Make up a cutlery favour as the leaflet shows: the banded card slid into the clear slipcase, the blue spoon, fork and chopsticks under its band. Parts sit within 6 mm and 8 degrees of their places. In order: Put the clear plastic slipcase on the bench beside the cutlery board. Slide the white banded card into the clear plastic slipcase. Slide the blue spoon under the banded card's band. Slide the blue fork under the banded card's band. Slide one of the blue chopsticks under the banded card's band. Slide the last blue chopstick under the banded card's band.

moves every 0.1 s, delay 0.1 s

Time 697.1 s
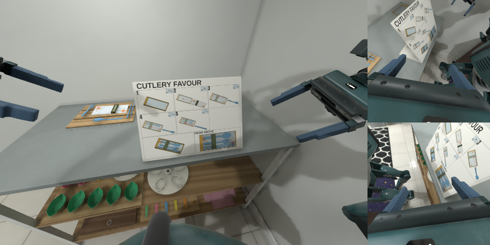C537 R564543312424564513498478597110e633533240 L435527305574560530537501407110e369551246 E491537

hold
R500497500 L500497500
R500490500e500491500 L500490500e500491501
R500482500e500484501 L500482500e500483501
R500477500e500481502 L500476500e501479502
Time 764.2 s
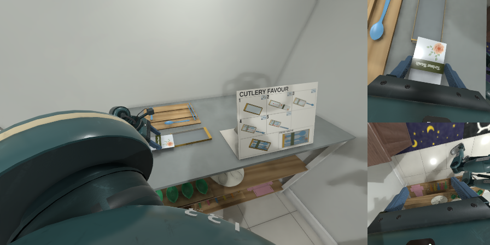C540 R631580189495599516404500473108e580487145 L470612349556582511520500402081e402586280 E545540

L490510505500501500500
L497509504
L503507503
L506504503
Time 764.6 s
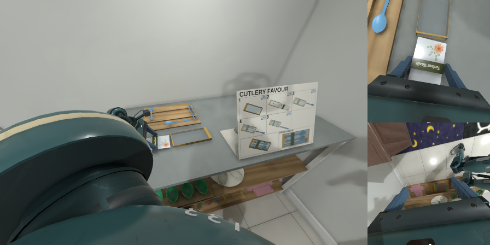C540 R631580189495599516404500473108e580488145 L466616351557582510518500402081e402586280 E545540

L506501503
L504499503
L502500503
L502500503
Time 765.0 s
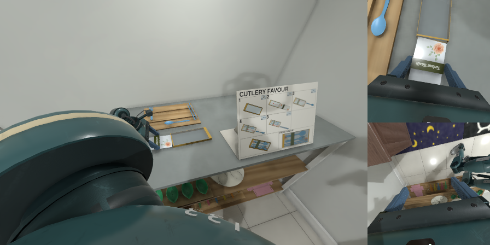C540 R631580189495599516404500473108e579487145 L468617352556582510518500402081e403586281 E545540

L503500503
L506500502
L509500502500498500500
L513501501500497500500
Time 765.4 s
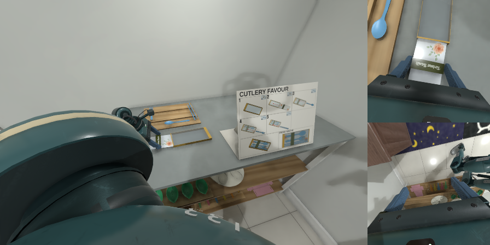C540 R631580189495599516404500473108e579487145 L470617353556582510519500402081e403587283 E545540

L516501501500497500500
L516501502500496500500
L516500502500496500500
L512501500500497500500
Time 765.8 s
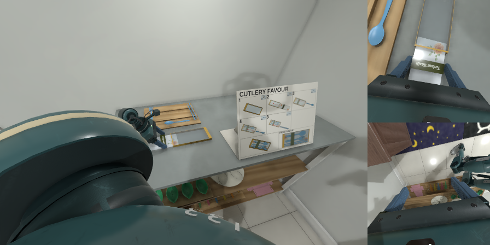C540 R631580189495599516404500473108e579487145 L477617354556582513524500403081e404588286 E545540

L508500500
L504500500
hold
L500500500500499500500
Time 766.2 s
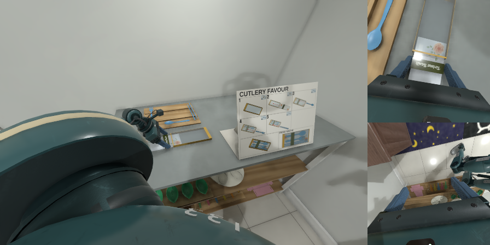C540 R631580189495599516404500473108e579487145 L480618354555582515526500403081e405588287 E545540

hold
hold
L500501500500500500516
hold
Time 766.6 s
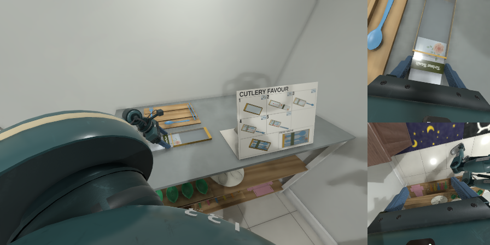C540 R631580189495599516404500473108e579487145 L480617354555582515527500404081e405588287 E545540

hold
hold
L500499500
L499496500
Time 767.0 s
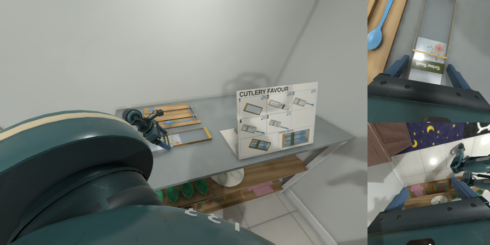C540 R631580189495599516404500473108e579487145 L480618354555582515527500404097e405588287 E545540

L496492499500500502460
L489488497499500505460
L480486495497501509460
L470488492496501514460
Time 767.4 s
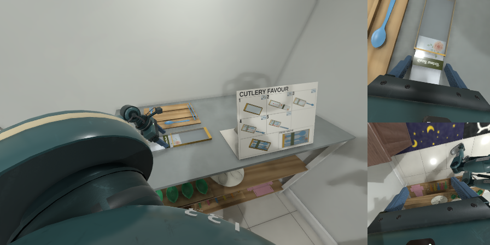C540 R631580189495599516404500473108e579487145 L476614353551585514527500404080e404587288 E545540

L463493490495500517460
L459498490495500519460
L458502489495500519467
L458505489495500519500
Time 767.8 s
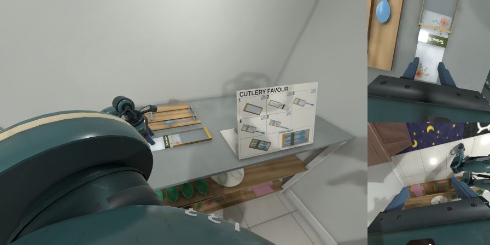C540 R631580189495599516404500473108e579488145 L460611349528596508526500403044e399579289 E545540

L460508490495501519500
L466513492495501516500
L475517494497500512500
L485516496498500507500
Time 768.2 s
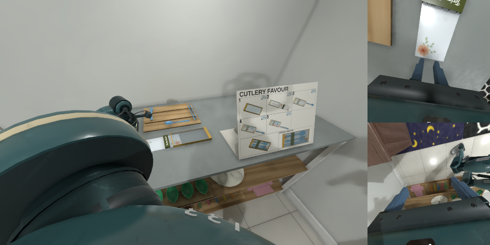C540 R631580189495599516404500473108e579488145 L445615345504600501525500403024e395573288 E545540

L494512498499500503500
L499506500
L500502500
hold
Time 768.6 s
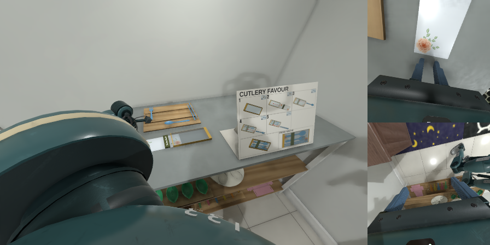C540 R631580189495599516404500473108e579488145 L442620344500600500525500403024e395572287 E545540

L500500500
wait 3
L500501500
L500502500
L500503500
L500503500
L500503500
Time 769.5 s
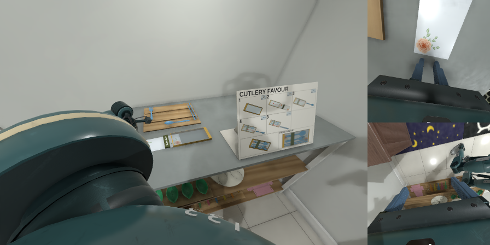C540 R631580189495599516404500473108e579488145 L442620344500600500525500403024e395572287 E545540

L500500500
hold
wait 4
L502500500
L504499500
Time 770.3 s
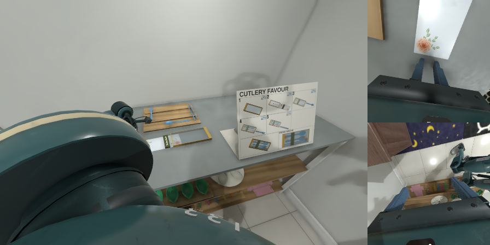C540 R631580189495599516404500473108e579488145 L442620344500600500525500403024e395572287 E545540

L507499501
L510500502
L516500504
L522500506
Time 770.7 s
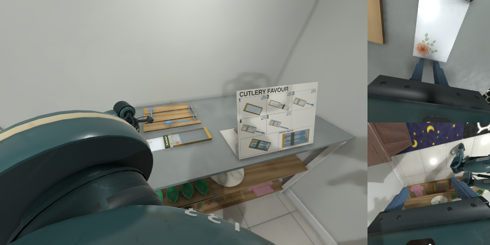C540 R631580189495599516404500473108e579487145 L445620345500600500525500403024e395572289 E545540

L531500509
L538500510
L542499511
L542499511
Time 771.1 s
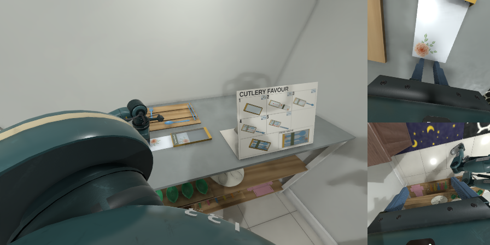C540 R631580189495599516404500473108e580487145 L458620348500600500525500403024e399570302 E545540

L541499511
L537500510
L530500508e518471533
L522499506e515482522
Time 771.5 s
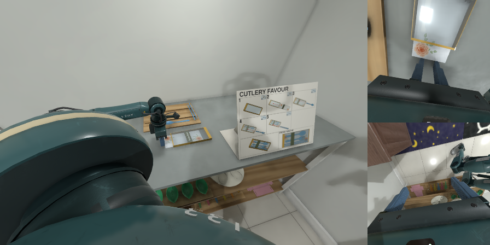C540 R631580189495599516404500473108e579487145 L474620352499600500525500403024e407559321 E545540

L515499505e510497511
L510500503e507505505
Le504504502
L502500500
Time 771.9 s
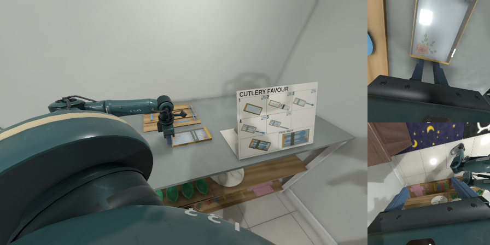C540 R631580189495599516404500473108e579487145 L481620355500600500525500403024e412556328 E545540

hold
hold
L499497500
L497493500
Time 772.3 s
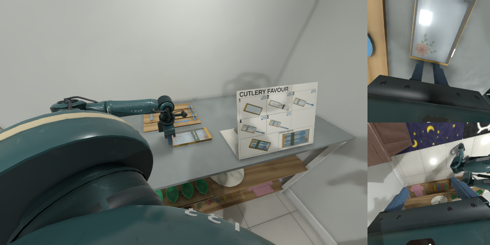C540 R631580189495599516404500473108e580488145 L482620355500600500525500403024e412556328 E545540

L497486501500500499500
L499479504501500498510
L502477511502500494500
L503480519502500491500
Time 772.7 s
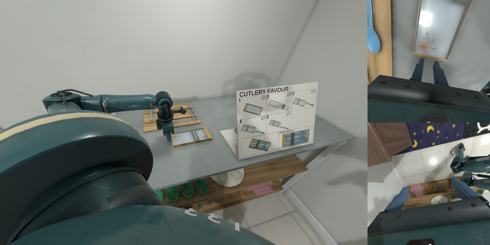C540 R631580189495599516404500473108e580488145 L481614355502600501525500403024e411550328 E545540

L504486528503500487500
L507490533504500484500
L507495535504500483500
L507497536505500483500
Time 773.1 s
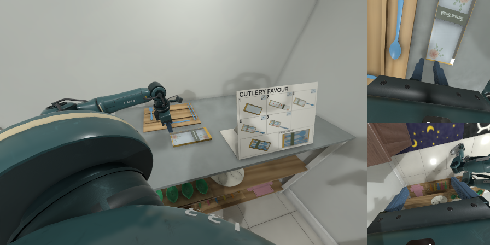C540 R631580189495599516404500473108e580488145 L483608366520598505525500403029e409558324 E545540

L507500537505500483500
L507503536505500483500
L507506532505500485500
L506507527504500487500
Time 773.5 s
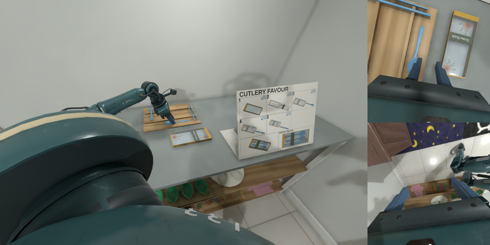C540 R631580189495599516404500473108e580488145 L486608382543589511525499403034e410565322 E545540

L504507519503500491500
L502506511502500495500
L501504504
L500501501
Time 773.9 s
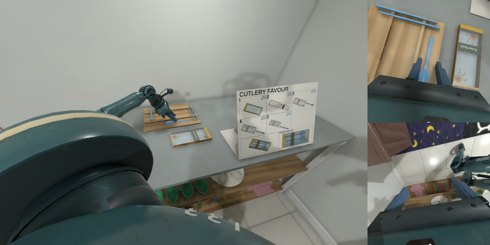C540 R631580189495599516404500473108e580488145 L488610390555582514525500403034e413570322 E545540

L500500500500500500500
hold
hold
L499501500500500500493
L499503500
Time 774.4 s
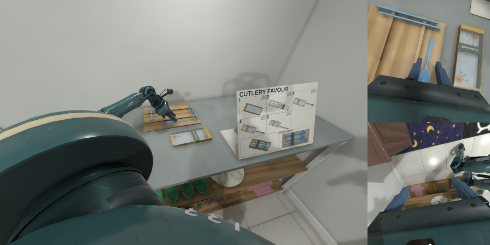C540 R631580189495599516404500473108e580488145 L488611390556582514525500403033e413571322 E545540

L499505501500501500500
L499506501
L500505500500501500500
L500505500
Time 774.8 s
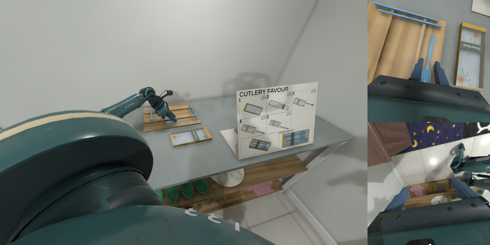C540 R631580189495599516404500473108e580488145 L488613391556582514523500403027e413571322 E545540

L500506500
L499506500
L499506500
L500506500
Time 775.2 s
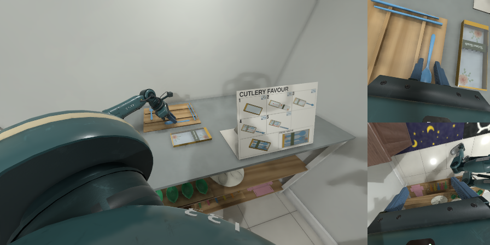C540 R631580189495599516404500473108e580488145 L487615391556582513523500403027e414572322 E545540

L500505500
L500503500
L500503500
L500503500
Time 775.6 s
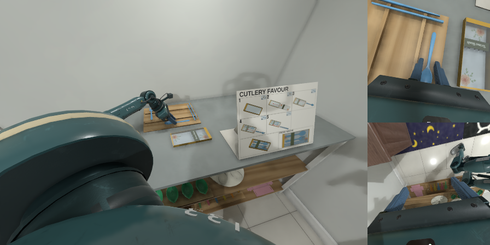C540 R631580189495599516404500473108e580488145 L487617391556582513523500403027e414573322 E545540

L500503500
L500504500
L500500500
hold
hold
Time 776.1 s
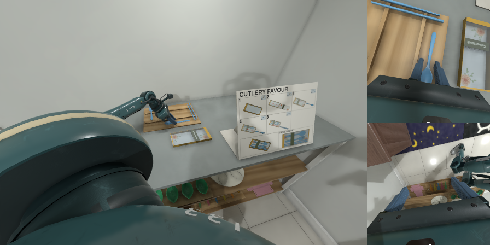C540 R631580189495599516404500473108e580488145 L487617390556582513523500403027e414573322 E545540

hold
hold
hold
L500500500500500500473
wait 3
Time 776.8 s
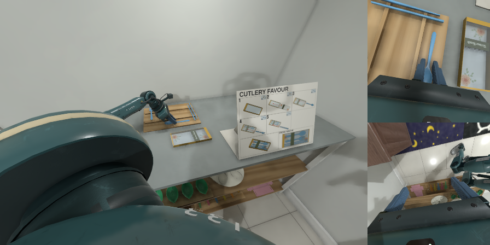C540 R631580189495599516404500473108e580488145 L487617390556582513523500403014e414573322 E545540

hold
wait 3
L500495500
L500489500
L499480496
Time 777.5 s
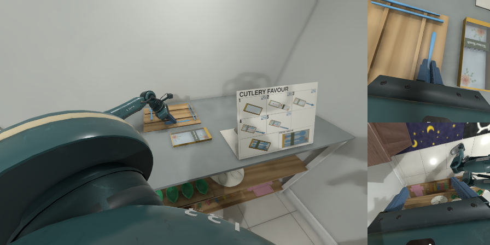C540 R631580189495599516404500473108e580488145 L487617390556582513523500403008e414573322 E545540

L496474491
L490472481500501499500
L485474471500501498500
L480480462500500497500
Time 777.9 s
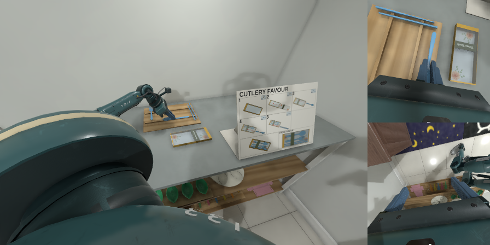C540 R631580188495599516404500473108e579488145 L485607387556581514523500403008e410570319 E545540

L477483457500499497500
L474487454500499498500
L475491454500500498500
L476495455500500497500
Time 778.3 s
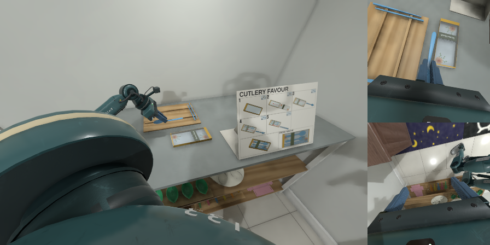C540 R631580189495599516404500473108e580488145 L476599369559579515524500403008e403578302 E545540

L478498460
L484501469
L490502480499501499500
L495502490
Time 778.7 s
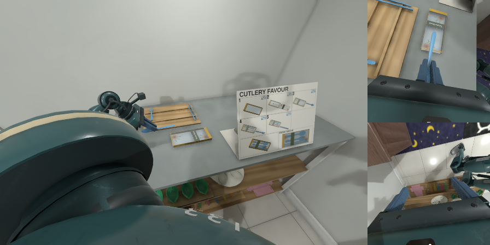C540 R631580189495599516404500473108e580488145 L467597353561577516525500403008e401585283 E545540

L498501497500500499500
hold
hold
hold
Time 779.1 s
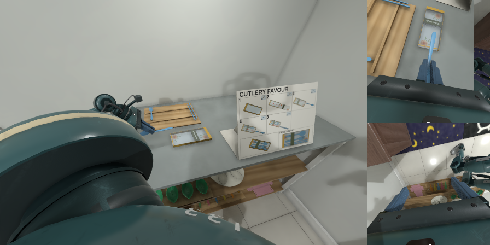C540 R631580189495599516404500473108e580488145 L466597350562577515524500403008e402585280 E545540

L499507497500500501500
L497515494499500502500
L495525490499499504500
L494533487499499505500
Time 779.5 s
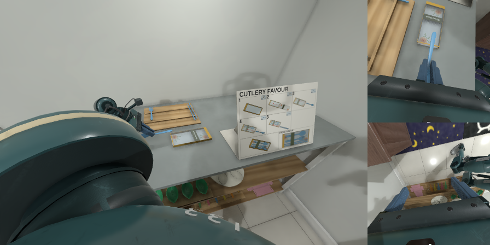C540 R631580189495599516404500473108e580488145 L465601349561578515524500403008e402586278 E545540

L495535488499499505500
L497531491499499504500
L501522496
L506513500
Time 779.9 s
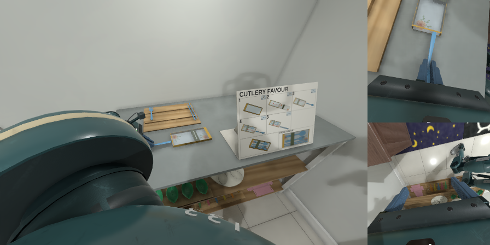C540 R631580189495599516404500473108e580488145 L463615344555582515526500403008e403587270 E545540

L513506504
L519502506
L523500506
L526500506
